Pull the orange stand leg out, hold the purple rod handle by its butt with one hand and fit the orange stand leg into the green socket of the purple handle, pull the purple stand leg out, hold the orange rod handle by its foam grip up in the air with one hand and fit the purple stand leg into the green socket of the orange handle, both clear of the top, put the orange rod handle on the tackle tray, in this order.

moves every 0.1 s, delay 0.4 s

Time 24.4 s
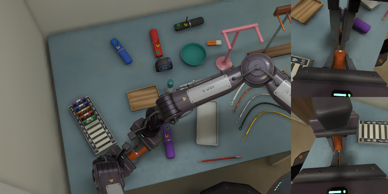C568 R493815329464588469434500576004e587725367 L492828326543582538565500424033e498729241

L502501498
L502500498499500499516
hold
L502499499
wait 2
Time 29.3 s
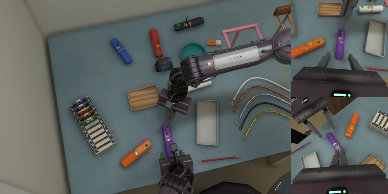C568 R523806352483588456407500536004e607712380 L527818326491582557599500515059e496728227

R501502499 L500503501500500500460
L501502500500500500460
R501500500
hold
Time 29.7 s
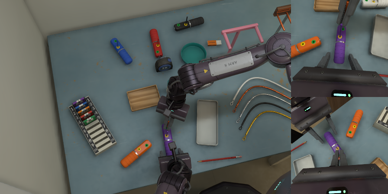C568 R523814349483588456407499536004e605717379 L527826330491582557599500515059e497733232

L501500499500500500460
L501499499500500500463
hold
hold
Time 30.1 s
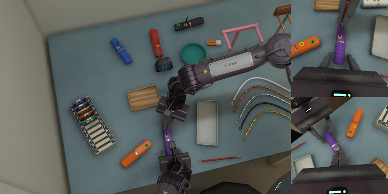C568 R523814349483588456407499536004e605718379 L527827330491582557599500516044e497734232

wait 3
R501500499
R501502499499500500500
R501503499
R500502500
hold
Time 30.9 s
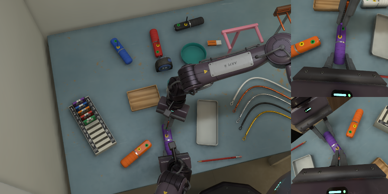C568 R523814349483588456407499536004e605718379 L527827330491582557599500516033e497734232

hold
hold
hold
R501499499
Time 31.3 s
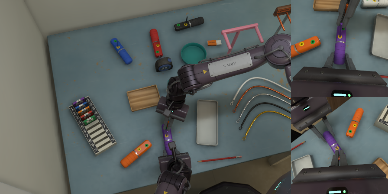C568 R522816349483588455407500536004e604719379 L527827330491582557599500516033e497734232

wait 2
R501500499
hold
R502501499
R502503499
R501504499
R500504499
R501505499
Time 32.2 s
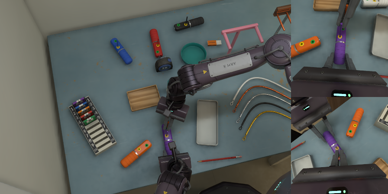C568 R522816349483588455407500536004e604719379 L527827330491582557599500516033e497734232

R501505499
R501506499
R501506499
R501507499
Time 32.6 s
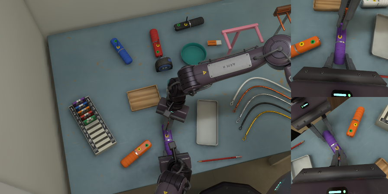C568 R523817349483588455407500536004e604720379 L527827330491582557599500515033e497734233

R501507499
R501505499500500499500
hold
hold
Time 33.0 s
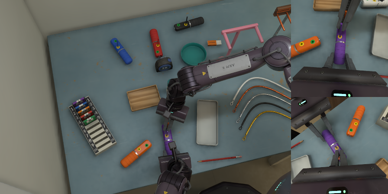C568 R523819349482588455407500536004e603721379 L527827330491582557599500516033e497734233

hold
R501503499
R501501499
R501499499
R501497499
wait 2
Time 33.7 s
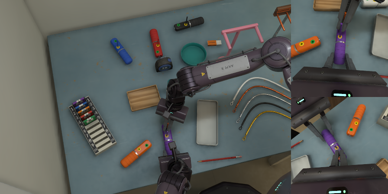C568 R522820349483588455407500536004e603721379 L527827330491582557599500516033e497734233

hold
hold
R501499499 L500501499
R501500499500499500518 L500501499499500501514
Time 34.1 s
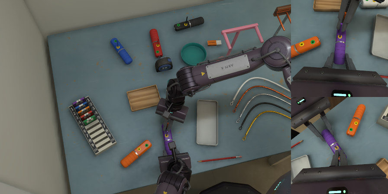C568 R522819349483588455407500536004e603721379 L527827330491582557599500515033e497734232

hold
hold
hold
hold
hold
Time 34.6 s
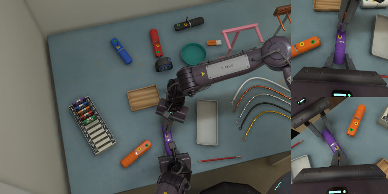C568 R523819349483588455406500535004e603721379 L527827330491582557599500515033e497734232

hold
R501495499 L501499500
R501488499 L501499501
R501478499 L500499503
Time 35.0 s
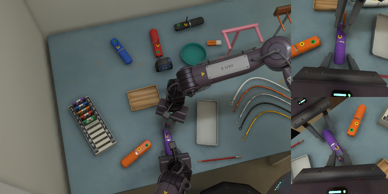C568 R523819349484588455406500535022e603721379 L527827330491582556599501515047e497734233

R501472498e503485501 L500499504
R500473495e502484500 L500498504
R500478491 L500498505
R500487487 L500499507
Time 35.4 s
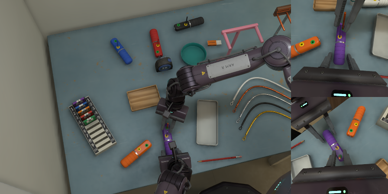C568 R522817349484588455406500535022e603720379 L527827330491582556599501515047e497734233

R499495484 L500499508501499500500
R500506485 L499499507
R500513489501500500500 L499498506
R500518494 L500499505
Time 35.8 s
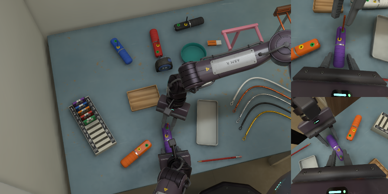C568 R523806347484588455406500535022e606713379 L526827332491582556599501515047e497734235

R500520497 L500499504
R501517499 L500499502
R501510499 L501499501500500500460
R501505499 L501500500500500500460
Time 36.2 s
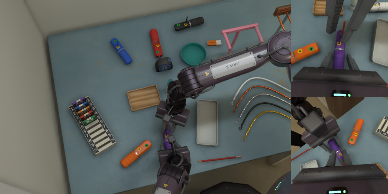C568 R522808341484588456406500535022e604715379 L526826336490582557599500516047e498734237

L501501500500500500460
hold
L501500499500500500460
L500499499500500500490
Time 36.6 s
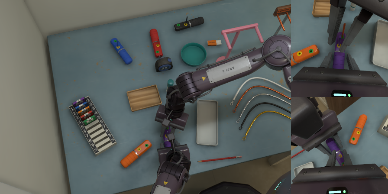C568 R522815341484588456406500535022e602719378 L526827337490582557599500516047e498735239

L500499499500500500490
L500499499500500500490
hold
hold
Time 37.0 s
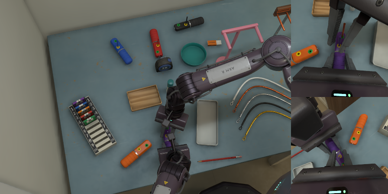C568 R522816341484588456406500535022e602719378 L526827338490582557599500516034e498735239

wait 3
R501501499500500500496 L501500500
R501503499
R501506499 L501500499
R501507500 L501501499
R500506500
R500504499500499501500 L501502499
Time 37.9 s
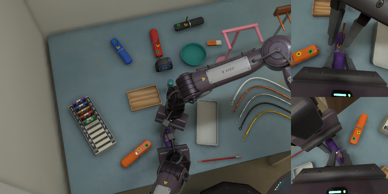C568 R522816341484588456406500535022e602719378 L526827338490582557599500516033e498735239

hold
R501500499500500500500
R501499499500500500482
hold
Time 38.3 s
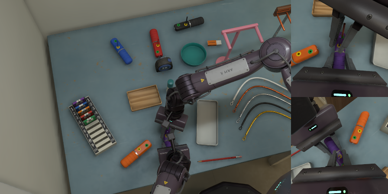C568 R522819341484588456406500535018e601721378 L526827338490582557599500516033e498735239

hold
hold
hold
hold
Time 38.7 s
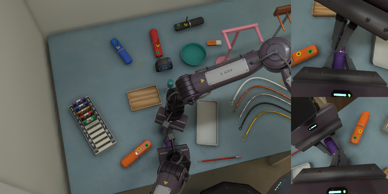C568 R522819341484588456406500534005e601721378 L526827338490582557599500516033e498735239

hold
R501497499
R501495499
R500493499
R500492499
R500492499
R501494500
R501495500
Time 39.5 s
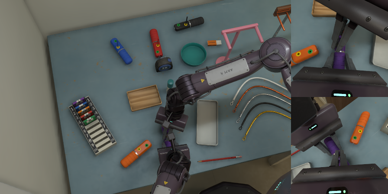C568 R522819341484588456406500534004e602721378 L526827338490582557599500516033e498735239

R501495500
R501495500
hold
hold
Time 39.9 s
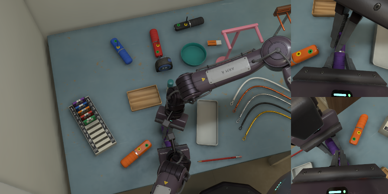C568 R522816341484588456406500534004e602720378 L526827338490582557599500516033e498735239

hold
L501500499
L501498499500500500516
R501499499
